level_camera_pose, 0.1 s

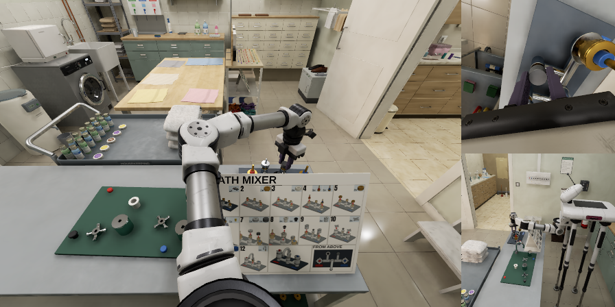R 225 523 529, 0 100 0, 51 0 -86, 29. Base. Camera 1462, 0 66 75, 100 0 0
R556631382500600500551500414029 B500500500

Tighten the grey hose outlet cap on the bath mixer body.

R556631382500600500502500400021
